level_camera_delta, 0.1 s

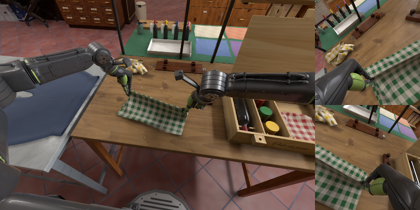R 125 465 353, -29 94 -15, 39 26 88, 0, tips 20 42 125, 18 52 126, 7 45 63, -10 43 56, -22 42 51. L -140 465 472, 6 95 -30, -38 -26 -89, 0, tips 14 -40 125, 17 -52 126, 7 -45 63, -10 -43 56, -22 -42 51. Base. Head 8 50. Camera 530, 0 77 64, 100 0 0

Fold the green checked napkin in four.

R504510509500500500500t497518493i501481492m500500501r500500500l500500500 L504509510500500500500t503481492i503518492m500500500r500500500l501501500 B500500500 E500500
